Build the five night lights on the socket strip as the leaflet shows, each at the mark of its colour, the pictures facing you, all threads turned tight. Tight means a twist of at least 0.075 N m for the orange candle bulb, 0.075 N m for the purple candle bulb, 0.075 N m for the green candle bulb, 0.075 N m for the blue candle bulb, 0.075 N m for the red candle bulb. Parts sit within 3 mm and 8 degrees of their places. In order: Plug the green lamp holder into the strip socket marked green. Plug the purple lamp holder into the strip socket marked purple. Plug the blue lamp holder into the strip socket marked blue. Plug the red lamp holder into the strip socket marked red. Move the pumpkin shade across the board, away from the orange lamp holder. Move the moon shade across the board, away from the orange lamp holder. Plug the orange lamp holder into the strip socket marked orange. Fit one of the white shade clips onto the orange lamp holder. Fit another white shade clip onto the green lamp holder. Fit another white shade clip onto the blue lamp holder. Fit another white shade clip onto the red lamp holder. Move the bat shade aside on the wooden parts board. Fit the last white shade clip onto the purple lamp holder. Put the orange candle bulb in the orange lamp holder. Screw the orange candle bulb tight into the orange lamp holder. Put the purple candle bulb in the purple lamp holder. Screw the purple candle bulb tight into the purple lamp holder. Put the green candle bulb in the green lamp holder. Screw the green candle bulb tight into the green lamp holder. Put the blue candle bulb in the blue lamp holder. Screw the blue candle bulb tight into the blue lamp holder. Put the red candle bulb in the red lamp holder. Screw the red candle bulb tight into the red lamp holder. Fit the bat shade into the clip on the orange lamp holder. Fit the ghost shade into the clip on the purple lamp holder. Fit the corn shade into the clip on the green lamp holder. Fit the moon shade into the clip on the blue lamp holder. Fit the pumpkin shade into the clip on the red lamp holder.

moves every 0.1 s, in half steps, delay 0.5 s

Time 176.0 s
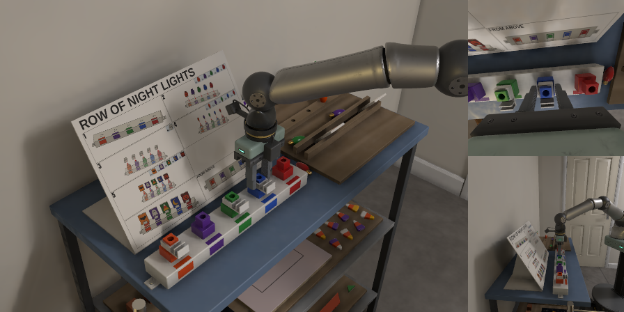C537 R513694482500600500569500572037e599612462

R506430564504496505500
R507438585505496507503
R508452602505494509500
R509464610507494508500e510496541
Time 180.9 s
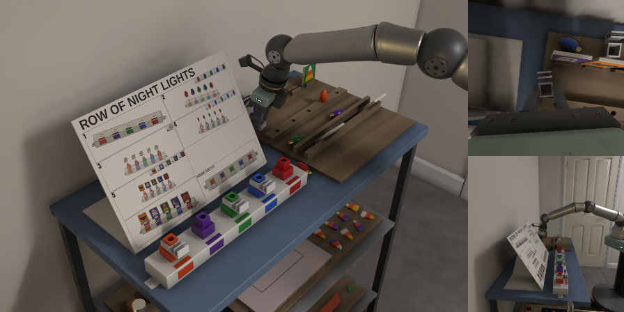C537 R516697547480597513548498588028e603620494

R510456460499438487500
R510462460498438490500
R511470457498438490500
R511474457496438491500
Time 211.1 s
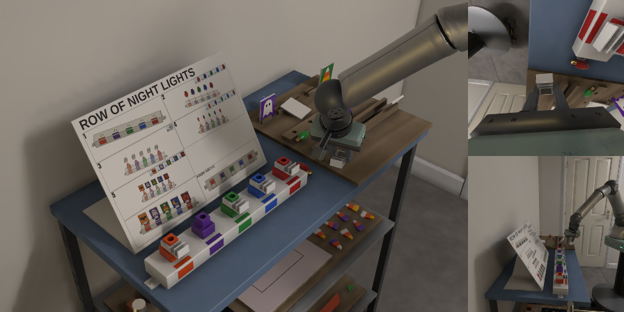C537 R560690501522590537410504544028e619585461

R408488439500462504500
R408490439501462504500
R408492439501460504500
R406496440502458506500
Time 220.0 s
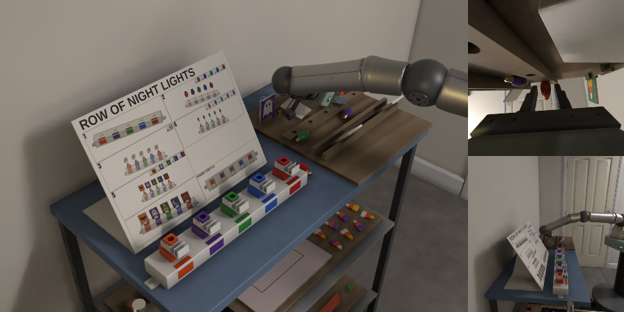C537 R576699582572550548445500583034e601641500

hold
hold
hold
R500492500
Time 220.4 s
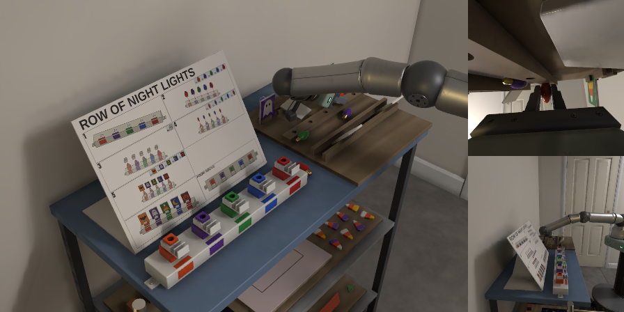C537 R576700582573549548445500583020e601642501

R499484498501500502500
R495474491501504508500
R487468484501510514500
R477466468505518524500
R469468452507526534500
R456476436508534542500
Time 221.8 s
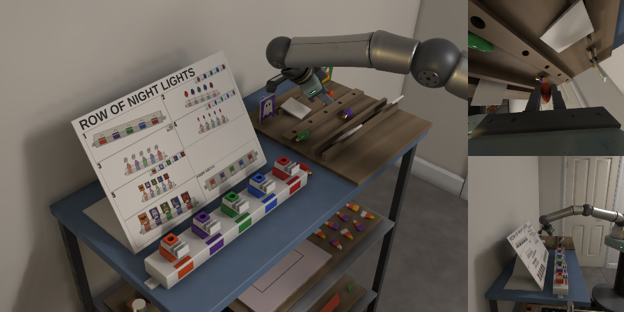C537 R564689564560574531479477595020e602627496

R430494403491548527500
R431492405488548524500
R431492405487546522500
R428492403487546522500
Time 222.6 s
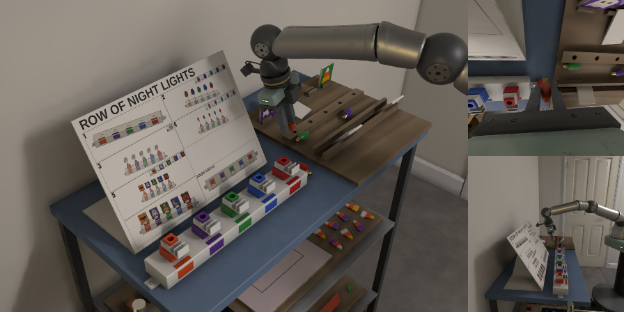C537 R531685519523597494561490579020e600620486

R430492407475548514500
R429492405472546511500
R429492405469546510500
R429492405468546510500
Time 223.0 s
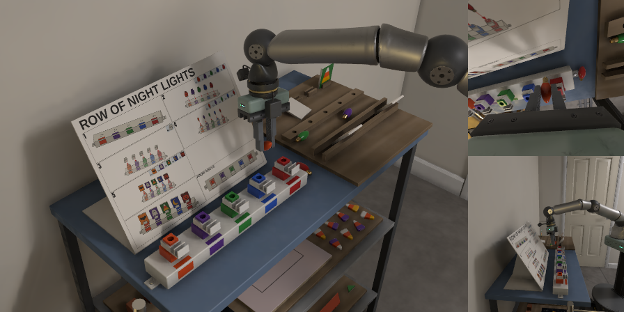C537 R518684500505598480583507556020e599619481

R429492405465546509500
R430494407460546507500
R432496413457546504500
R435498420454544503500
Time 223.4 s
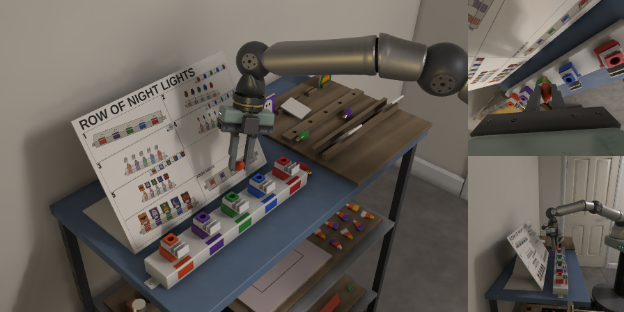C537 R500681476484591463596523515020e597621475

R441502424454540503500
R450506438456536502500
R462510452462530502500
R474512472473520502500
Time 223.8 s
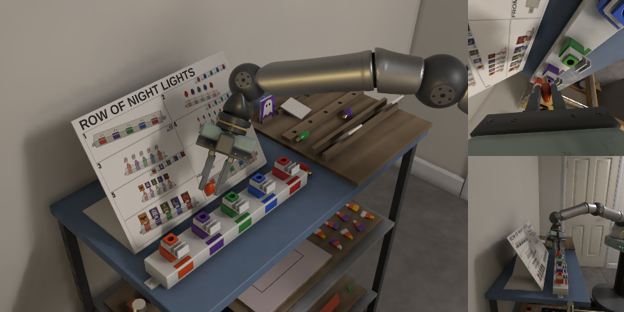C537 R485680455463578449593527474020e595624470

R485512484483512500500
R492506495
hold
hold
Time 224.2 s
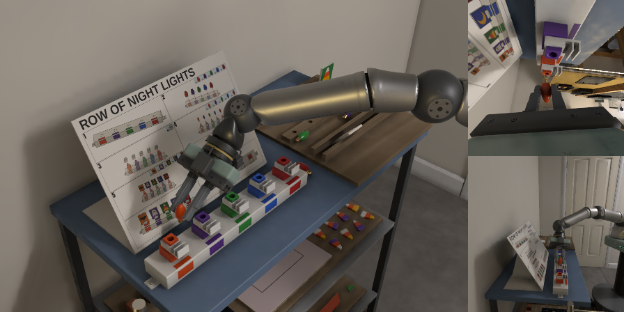C537 R472679438445558439579512440020e593630467

hold
hold
R500502500
R500506500
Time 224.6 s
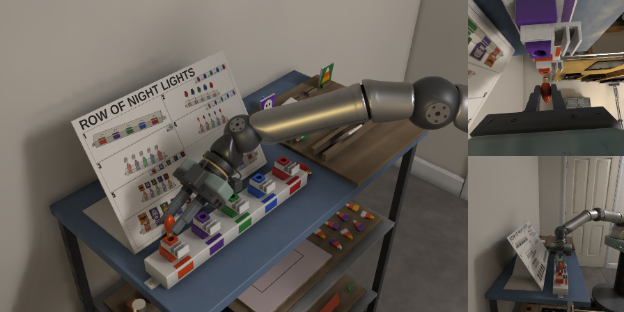C537 R468681434439549438572503431020e592633467

R500508500
R501510502
R501512502
R500512500
R500510500
R500506500
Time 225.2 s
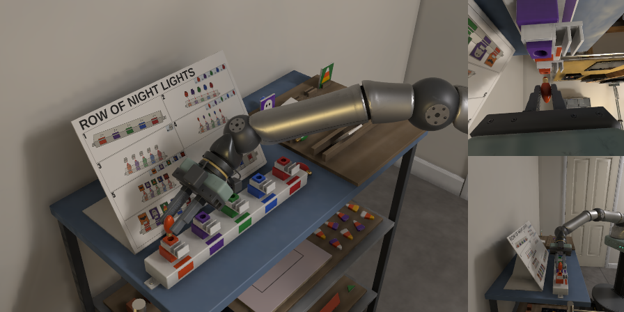C537 R468682434439549438572503431020e592633466

R498504501
hold
R500504500502500499500
hold
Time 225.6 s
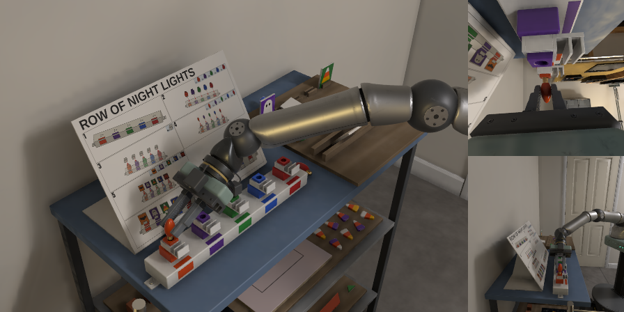C537 R468684434439549438572503431020e592635467

hold
R500504500500500500517
hold
hold
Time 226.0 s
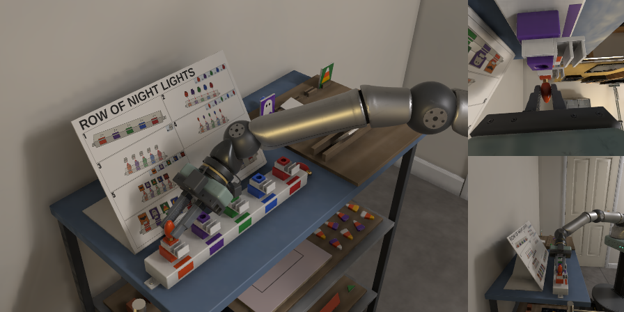C537 R468685434439549438573503431020e592636467

hold
R501494502
R504490505
R507480508502500499500
R511472511503498501500
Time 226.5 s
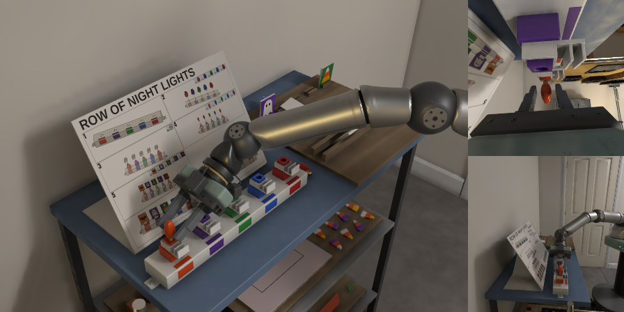C537 R468685434439549438572503431037e592636467

R513466512507494508500
R514466514515488516500
R511470511524482523500
R507478508533476530500
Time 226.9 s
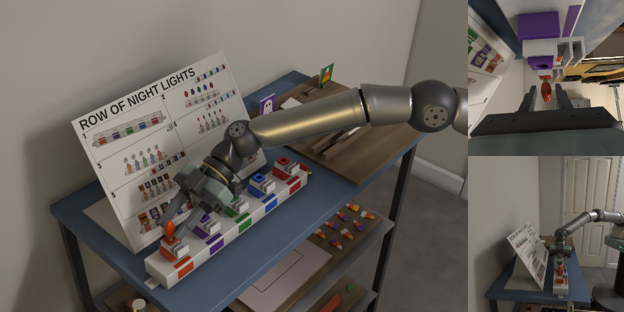C537 R468685434439549438573503431037e592634467

R503486503539470534500
R501488502540468538500
R503492501540468538500
R503492501540468538500
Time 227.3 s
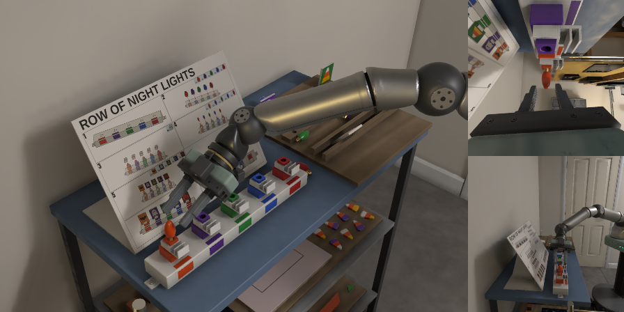C537 R471677437439549438575512435037e595626469

R500496500540466538497
R500498500543466539500
R500498500543468539500
R500496500540468538500
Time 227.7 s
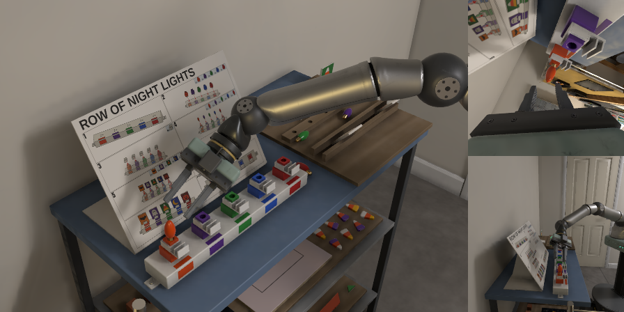C537 R472674438439550439579547460037e596622471

R502500499540466538500
R503502501540466538500
R501500502540466538500
R500504500542466537500
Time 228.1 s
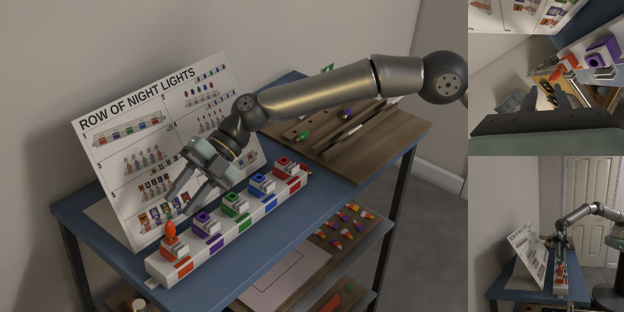C537 R472672438439552440565576499034e596622472

R500506500542466537500e500500496
R502506499540466538500
R499506498540466538497
R500508500542466537500
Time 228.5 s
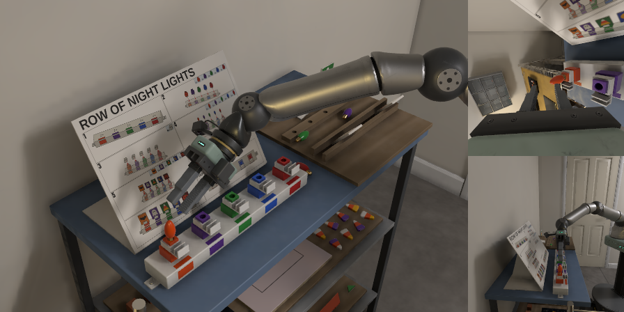C537 R473672438439552440536585538034e597621473

R499510498542466537500
R500510500542466535500
R498512501542466535500
R497514497540466536500
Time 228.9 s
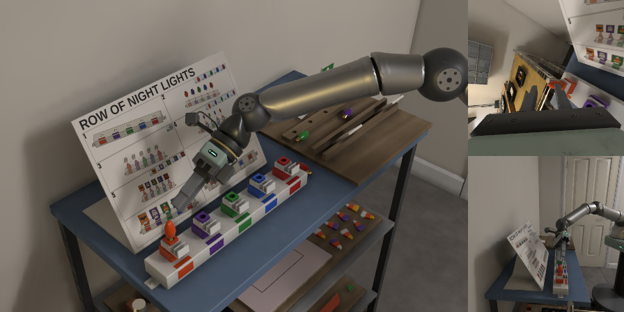C537 R473673438439553441502575566034e597621473

R495518493536470531500
R490522491529476525500
R486526486520482518500
R483526485511490511500
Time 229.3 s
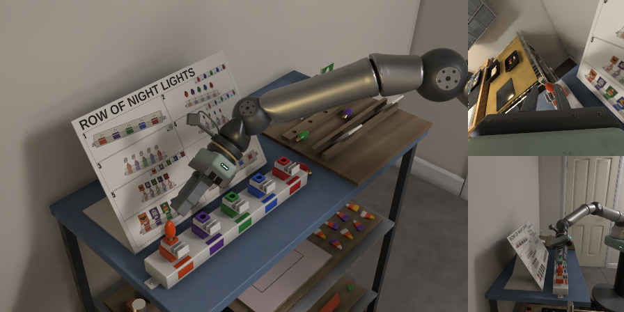C537 R472675438439555443460542582031e596623475

R486522486504496505500
R489516489
R493510494500500500500
hold
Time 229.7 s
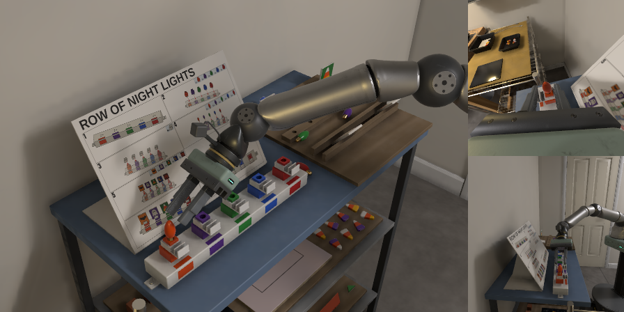C537 R471679437439555444436507576031e595626475

R500500500500500500486
hold
hold
hold
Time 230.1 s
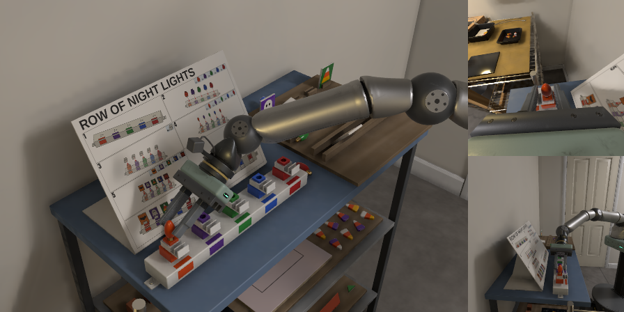C537 R468684434439555443432500573031e593634471

hold
hold
R498500501500510500500
R496500501500522500500
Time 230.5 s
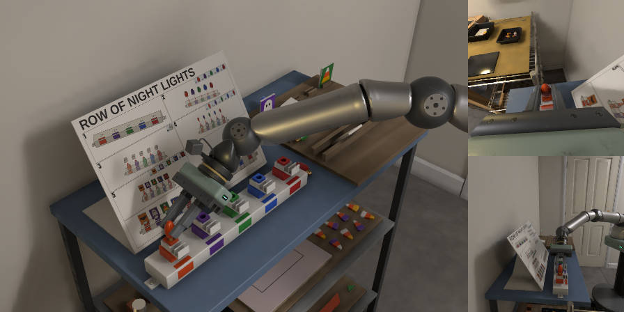C537 R468684434439555443432500573021e592635471

R496500501502536499500
R498500501502550499500
R499502503502558499500
R500504504499560498500
R500504504499552498500
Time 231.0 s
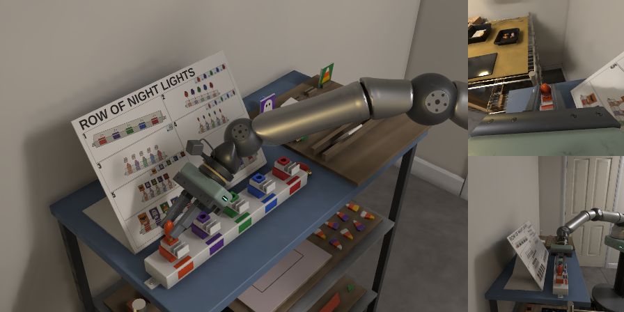C537 R468684434438555445434500575020e593633471

R500504504500544500500
R500504504500540500500e515518372
R500504504502540499500
R500504504502540499500e516564380
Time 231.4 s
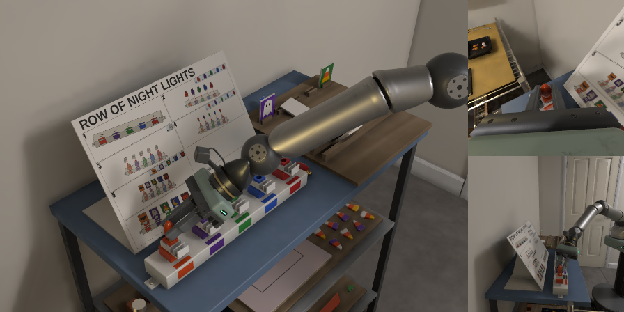C537 R467684434421556475469500595020e596619464

R499502503502540499500
R500502504500544500500e506588431
R500500504500550500500
R501500502502548499500
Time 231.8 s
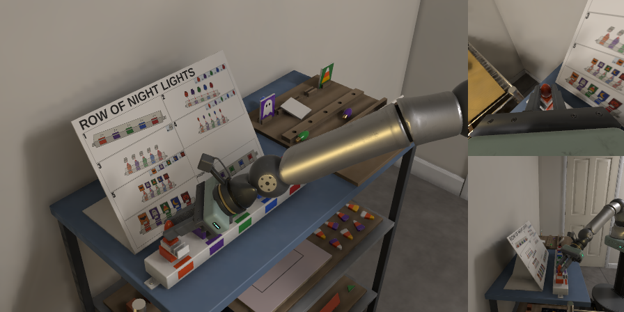C537 R467684435417556501502501600020e599617437

R500500500503536501500
R500502500501520502510
R500502500
hold
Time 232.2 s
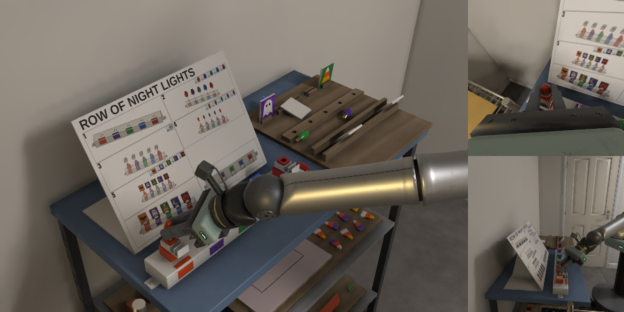C537 R467684436422556528534501594020e602632416

R501502497500500500500
R499500498500492500500
R497498499500478500500
R500498500500466500500
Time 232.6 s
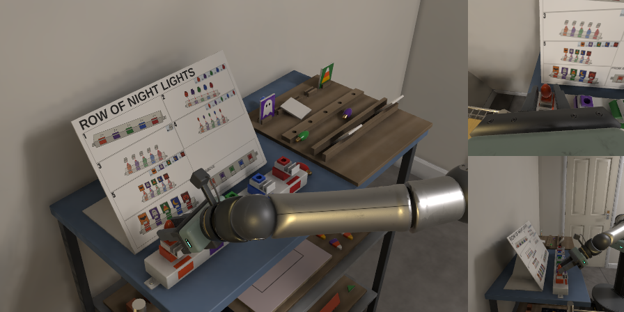C537 R467684436430556545554500584030e598647419

R500502500500458500500
R499504498499456498500
R501502497499456498500
R500500496500456500500e489418592
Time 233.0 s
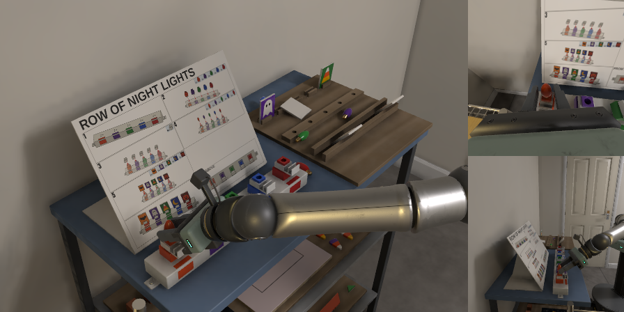C537 R467684436428556542550500586030e599646418

R500498496500458500500
R499500496500460500500
R499496496500458500500
R499494498499458498500e487500621
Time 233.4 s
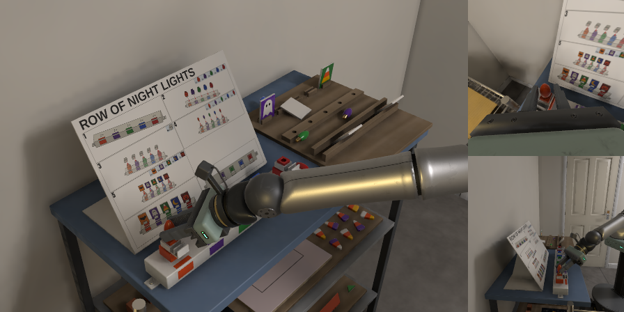C537 R467685436419556518521500598030e602630417

R497496499497448499500e485528617
R499500496497428499500
R500498504498428501500
R503498507498446501500
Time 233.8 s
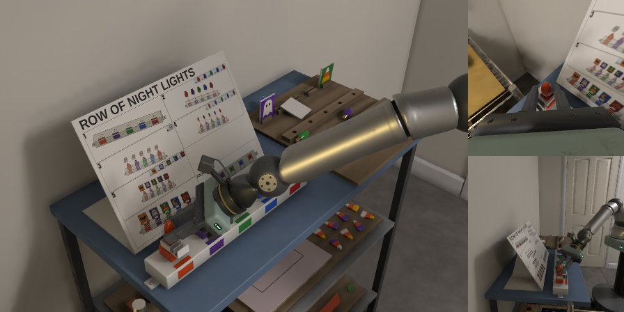C537 R467685434417556493490499600030e599616440

R503502503498468501487
R501504504500486500500
hold
hold
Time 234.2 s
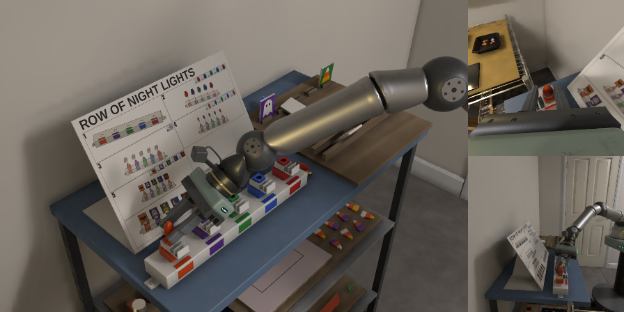C537 R467684433427557463454500589030e595622465

R499504503500506500500
R499504503500514500500
R499504503500528500500
R499504503499544498500
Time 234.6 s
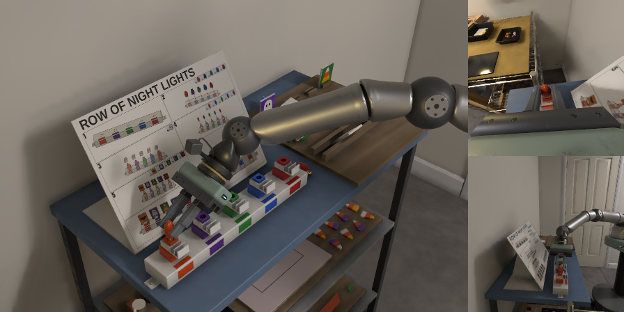C537 R468684433439556444432500573020e592635470

R499506503501556497500
R501508502501560497500
R501508502502556499500
R500508504500548500500
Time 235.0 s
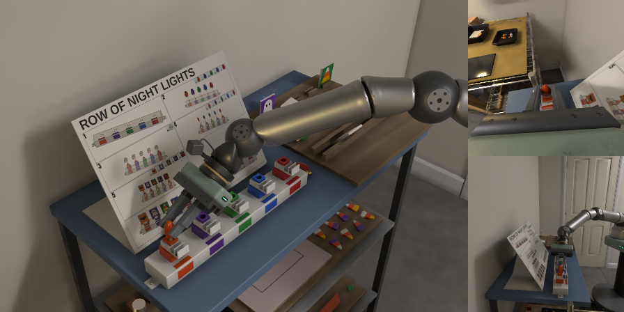C537 R467684434435555448438500578021e593632470

R500508504499542498500
R500508504499540498500e516534365
R500508504501540497500e516556376
R500506504501540497500e512576392
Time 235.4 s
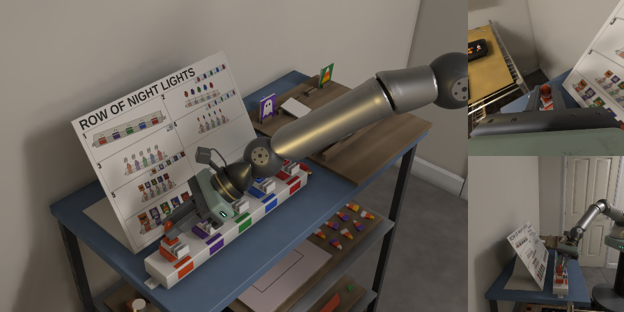C537 R467684434420556479474500597020e597617460

R499506503500542500500
R500504504500548500500e502600444
R501504502500552500500
R501504502500542500500
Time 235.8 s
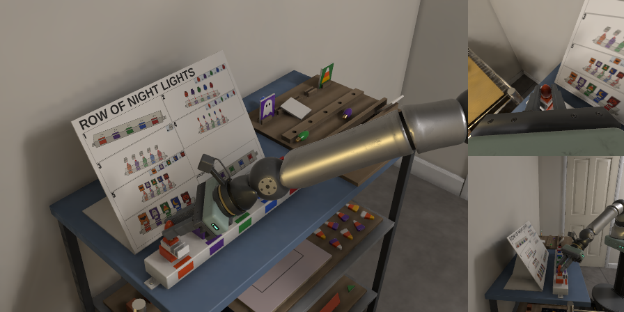C537 R467684435417556504506500600020e600618433

R502504499502528499509
R500504500500514500500
hold
hold
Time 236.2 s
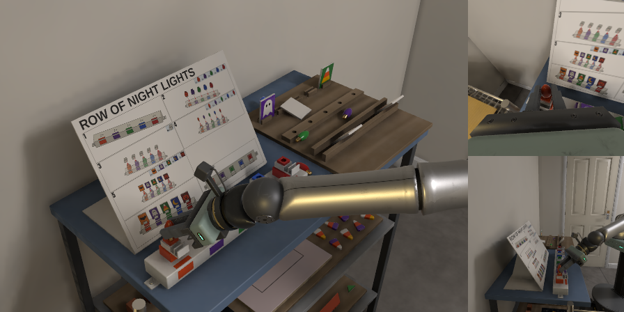C537 R467684436424556532538500592020e602636414

R501502497
hold
hold
hold
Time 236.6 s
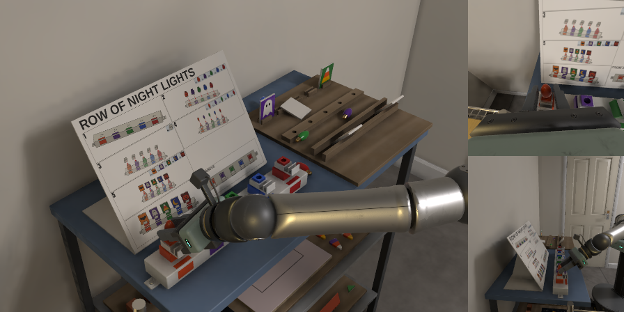C537 R467684436430556545554500584029e598647419

R498498501500486500500
R498498501502470499500
R499498498500462500500
R499502498500458500500
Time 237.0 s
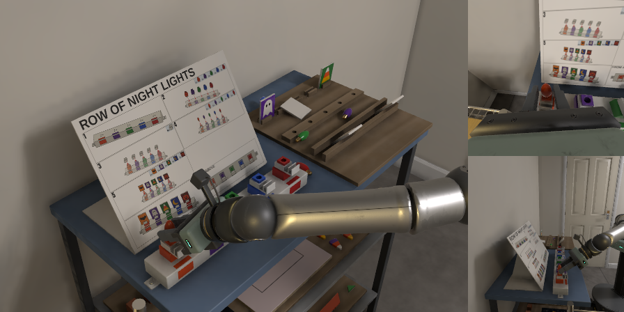C537 R468685436430556545554500584029e598647419

R501504497500456500500
R501502497500454500500
R499500496500456500500e486424606
R499496496500460500500
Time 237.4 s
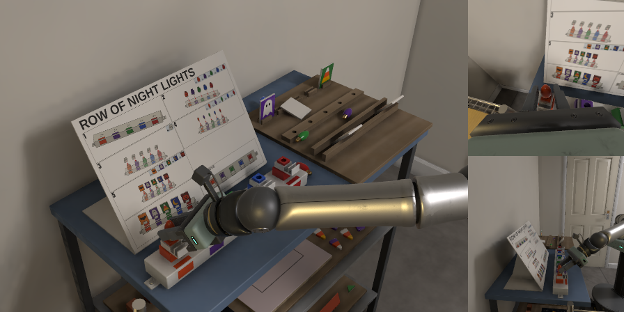C537 R467684436425556534541500591029e601642415

R500498494499460498500
R499494498499460498500
R499496498500456500500e488508612
R499500496500438500500
